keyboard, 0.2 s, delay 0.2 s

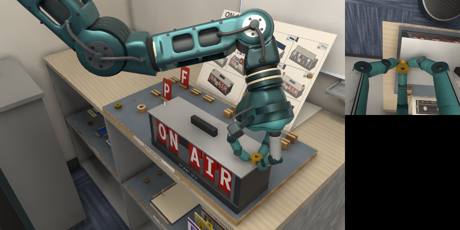R 146 403 422, -1 100 0, -26 -1 97, 25, tips 0 -21 151, 18 10 151, -18 10 152. Base. Camera 555, -3 57 82, 100 6 0

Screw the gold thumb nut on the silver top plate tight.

> w1 q19 z4 thumb 0 -2 0 index 1 1 1
